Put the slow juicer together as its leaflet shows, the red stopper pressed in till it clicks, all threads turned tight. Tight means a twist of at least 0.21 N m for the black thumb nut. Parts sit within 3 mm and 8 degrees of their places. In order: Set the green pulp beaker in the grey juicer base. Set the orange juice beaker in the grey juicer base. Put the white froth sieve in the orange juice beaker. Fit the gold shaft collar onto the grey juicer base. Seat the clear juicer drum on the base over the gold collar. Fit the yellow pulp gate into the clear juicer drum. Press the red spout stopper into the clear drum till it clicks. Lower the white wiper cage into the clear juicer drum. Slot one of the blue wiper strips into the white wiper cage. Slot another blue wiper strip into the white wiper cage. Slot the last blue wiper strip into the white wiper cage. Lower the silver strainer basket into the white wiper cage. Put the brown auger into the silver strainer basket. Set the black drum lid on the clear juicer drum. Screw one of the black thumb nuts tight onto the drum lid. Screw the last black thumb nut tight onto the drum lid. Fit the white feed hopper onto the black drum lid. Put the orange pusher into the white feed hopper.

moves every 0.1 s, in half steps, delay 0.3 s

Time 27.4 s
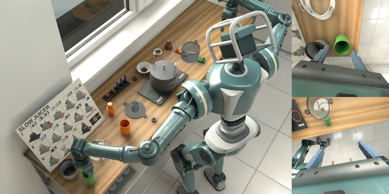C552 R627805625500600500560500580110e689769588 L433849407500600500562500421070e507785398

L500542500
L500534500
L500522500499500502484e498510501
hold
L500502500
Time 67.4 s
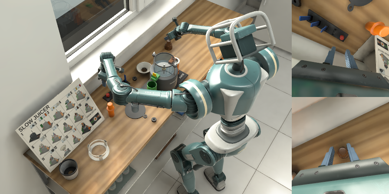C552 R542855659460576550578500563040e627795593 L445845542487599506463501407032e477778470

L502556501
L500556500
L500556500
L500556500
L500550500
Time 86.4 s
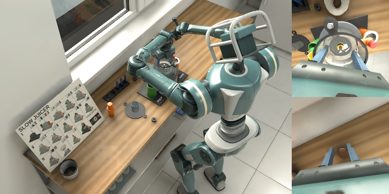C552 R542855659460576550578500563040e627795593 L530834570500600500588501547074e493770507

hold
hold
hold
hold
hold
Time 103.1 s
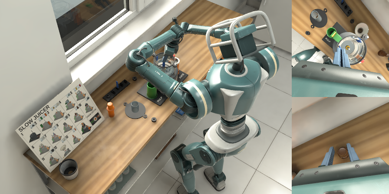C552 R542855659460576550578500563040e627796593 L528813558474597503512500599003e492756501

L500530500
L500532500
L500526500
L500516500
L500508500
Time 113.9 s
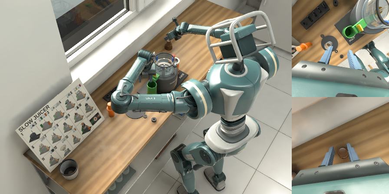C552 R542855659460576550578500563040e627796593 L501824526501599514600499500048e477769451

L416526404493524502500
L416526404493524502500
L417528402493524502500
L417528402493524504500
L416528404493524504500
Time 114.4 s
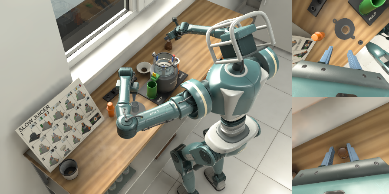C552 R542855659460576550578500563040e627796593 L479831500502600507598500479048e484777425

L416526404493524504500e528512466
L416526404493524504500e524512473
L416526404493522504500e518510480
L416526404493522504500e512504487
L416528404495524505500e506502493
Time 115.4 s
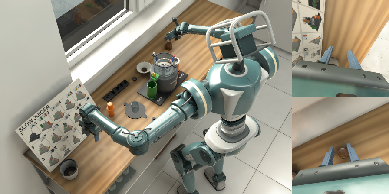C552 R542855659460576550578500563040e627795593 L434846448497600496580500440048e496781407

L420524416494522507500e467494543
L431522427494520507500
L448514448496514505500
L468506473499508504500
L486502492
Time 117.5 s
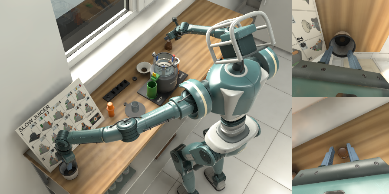C552 R542855659460576550578500563040e627796593 L407855418489599492562500422048e485780422

L500524500500500500517
L502512501
L500504500
hold
L500500500
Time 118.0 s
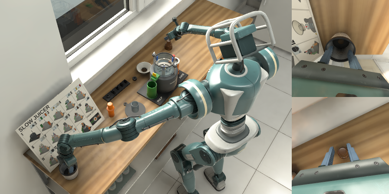C552 R542855659460576550578500563040e627796593 L408861417489599492562500421048e485781424

L501490502
L503476505500498500500
L513454522500492500500
L525438546500482500500
L539426575500472500500
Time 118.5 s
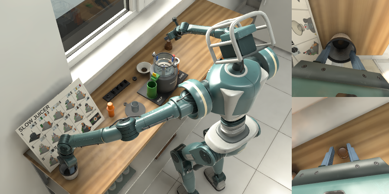C552 R542855659460576550578500563040e627796593 L408861417489599491562500421062e485781423

L550422597500462500500
L558420607500458500500
L561422610501456498500
L563424611501456498500
L564424613501456498500
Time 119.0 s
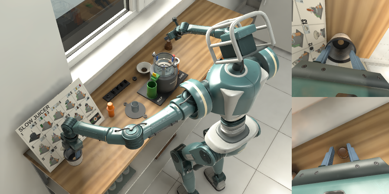C552 R542855659460576550578500563040e627796593 L416845432491599489576500435062e491780413

L567424612501456498500
L567424612501458498500
L569424610501458498500
L572424609501456498500
L575432606501456498500e472472565
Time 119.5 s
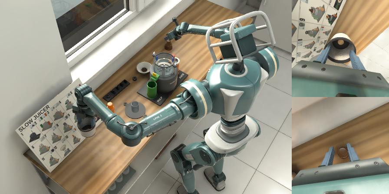C552 R542855659460576550578500563040e627796593 L432824461495599486596501471062e488778417

L575446604501456498500e476468564
L576466602501456498500
L576484600501456498500
L579496598501456498500
L581500597501456498500
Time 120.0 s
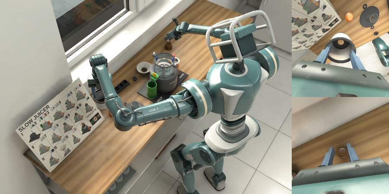C552 R542855659460576551578500563040e627795593 L449806486500599485600501506062e481772432

L584500596501456498500
L584500594500456500500
L587500592500456500500e500478577
L589500591502456501500
L590498589502456501500
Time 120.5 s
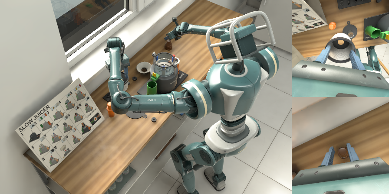C552 R542855659460576550578500563040e627796593 L472803515506599487588501548062e477767451

L592500588501456498500
L592500588501456498500
L593500586501456498500
L595500584500456500500
L595500584500456500500e539480585
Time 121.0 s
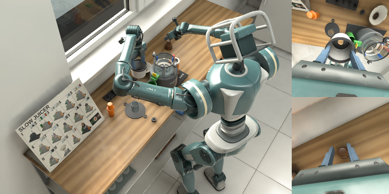C552 R542855659460576551578500563040e627795593 L494803537510599490565501576062e479763473

L592500581500458500500
L584498573502462501500
L562500552502472501500
L537506533501482498500
L515526514501492498500
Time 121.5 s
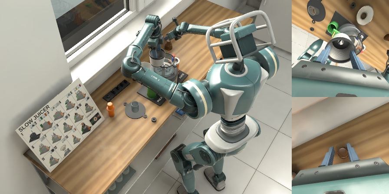C552 R542855659460576550578500563040e627795593 L521803562514599495526502596062e488759496

L503544503
L500550500
L498542499
L500524500
hold
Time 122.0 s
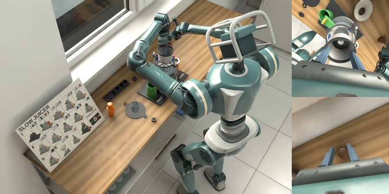C552 R542855659460576550578500563040e627795593 L531808570514599497512501599062e493760504

L500500500
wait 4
L498498499
hold
hold
L500498500
hold
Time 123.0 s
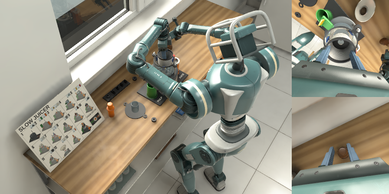C552 R542855659460576550578500563040e627795593 L531814570514599497512501599062e492763504

hold
R502508499500502500500 L499502498
R504518499 L499506498501498502500
R504530499 L499516498
R504538499 L500526500
R502534499 L500538500
R500524500 L500542500
L500538500
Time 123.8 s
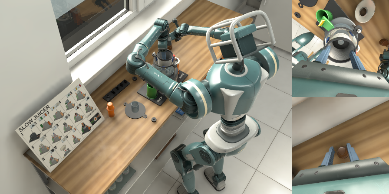C552 R543859658460576551579500562040e626797592 L531815570513599498511500599062e492763504

L498530499
L500520500
R500500500 L500510500
L500504500
hold
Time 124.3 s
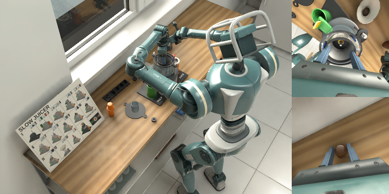C552 R543864658460576551579500562040e625800591 L530825570513599498511501599062e491768504

R500500500498500501500
hold
R500500500500500500500
hold
hold
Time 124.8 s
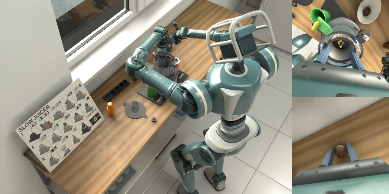C552 R543864658460577550579500562040e625800591 L530827570513599498511501599062e491769504

R500500500500500500483 L500500500500500500490
hold
hold
hold
hold
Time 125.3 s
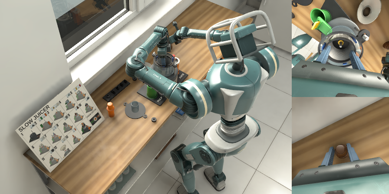C552 R543864658460577550579500562039e625800591 L530827570513599498511501599057e491769504

hold
R500498500500500500495 L500498500
R500486500 L500486500
R500468500 L500472500
R500438500 L501462498
R500416494 L497460495
R497404474 L484472481499498502500
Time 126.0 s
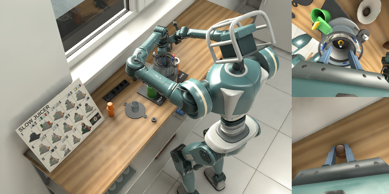C552 R543864658460577550579500562027e625799591 L530826570513599498511501599052e491768504

R493402448 L467490460499494502504
R487400418e533442515 L445498435501490504500
R484398392 L428500416500488506500e454494404
R482400377 L421504404500486506500e457496393
R483400375 L419510403500486508500
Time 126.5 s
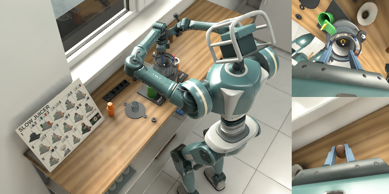C552 R543842653460577550579500562027e633789596 L527818566513599498509501600056e489765499

R483404375 L417530402500486508500
R481412372500500500500 L417554402498486508500
R479434372 L419578403498486508500
R479458372 L424594408498488506500
R481482374 L438600425498490506500
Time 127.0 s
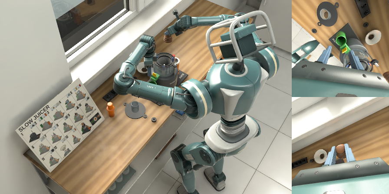C552 R538815622460577550579500562027e635774597 L506821541506600501497500600056e478766471

R482494377 L455598446498492506500
R482500383 L474590472
R485502396 L490576491e498514501
R491506429500500500500 L498548499e499506510
R494514463 L499522502
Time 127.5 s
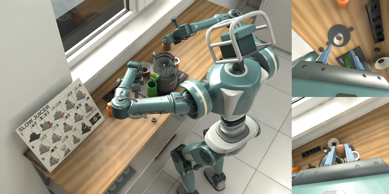C552 R533805588460576551579500562027e622768593 L489845520501600500486500599056e477776448

R498534485 L502508501
R499554496
R500552500 L500500500
R500538500e498510499
R500518500e500500500
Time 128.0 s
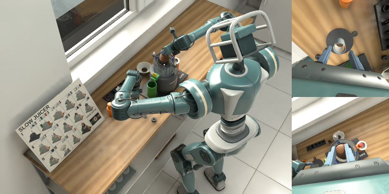C552 R530807572460576551579500562027e612768588 L487857518500600499486501599056e477779449

hold
hold
hold
hold
R502500501 L502508499502500501500
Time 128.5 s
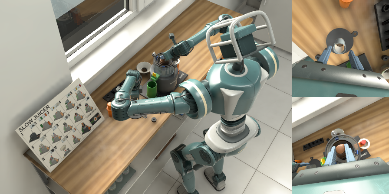C552 R530817572460577551579500562027e612772589 L487857518500600499486501599056e477779449

R504502501498500501500 L503518497
R502512501 L503534497
R500522500 L501542498500498500500
R500532500 L501538498
R500534500 L500526500
R500526500 L500512500
R500518500
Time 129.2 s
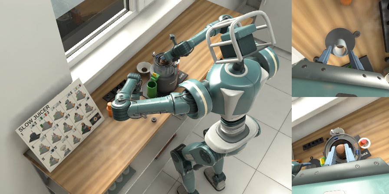C552 R531820572460577550579501562027e613773589 L488863518500600500485500599056e477781449

R500510500 L500500500
R500504500
hold
hold
R500500500500500500510 L500500500500500500483
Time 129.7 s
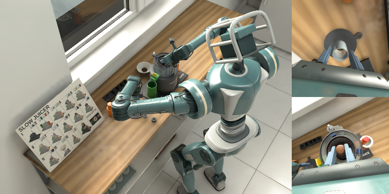C552 R531826572460577550579501562027e612777589 L488867518500600500485500599056e477782450

R500500500500500500509
hold
hold
hold
hold
R500492500 L500492500500500500494
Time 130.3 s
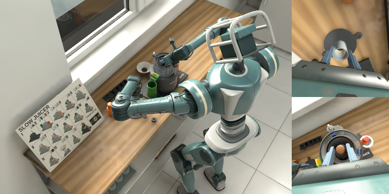C552 R531826572460577550579501562036e613777589 L488867518500600500485500599044e477782450

R500480500 L500478500
R502466501 L500454500
R502456501 L500430500
R509462511 L500410500
R523480529 L501402498e505470481
R543494553 L505400504e503468490
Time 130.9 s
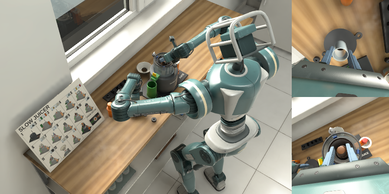C552 R531821572460577550579501562036e613775589 L488860518500600500485500599044e477781449

R564500576501500498500 L513398514
R576502592 L528400535
R579504596 L548400559
R581516597e616504517 L565400580
R581528597 L576400592e509442612
